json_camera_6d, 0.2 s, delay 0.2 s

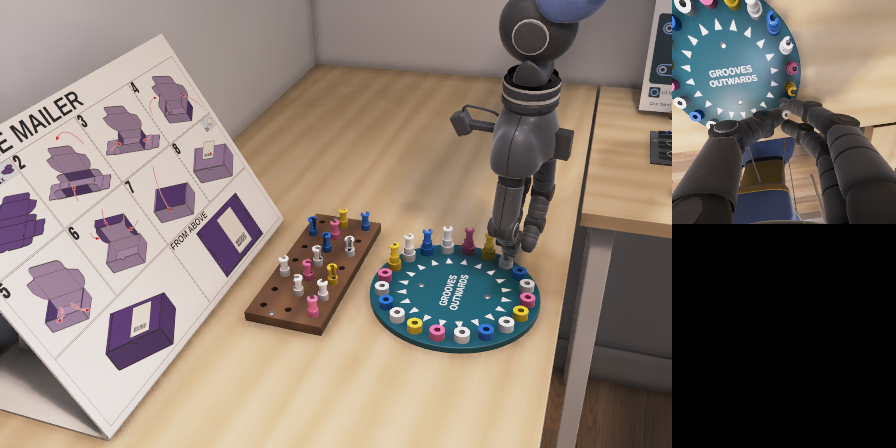R 217 15 867, 6 81 58, 51 -52 68, 0, tips 0 -10 176, 15 12 179, -15 7 177. Base. Camera 538, -5 -85 -53
{"arm": {"position": [0.217, 0.015, 0.867], "rotation": [-0.857, -0.259, 0.446, 0.513, -0.521, 0.683], "gripper": 0.000, "thumb": [0.000, -0.010, 0.176], "index": [0.015, 0.012, 0.179], "middle": [-0.015, 0.007, 0.177]}, "base": [0.000, 0.000, 0.000]}

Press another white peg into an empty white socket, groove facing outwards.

{"arm": {"position": [0.215, 0.017, 0.867], "rotation": [-0.815, -0.242, 0.527, 0.558, -0.575, 0.598], "gripper": 0.000, "thumb": [0.000, -0.007, 0.175], "index": [0.015, 0.007, 0.177], "middle": [-0.015, 0.007, 0.177]}, "base": [0.000, 0.000, 0.000]}
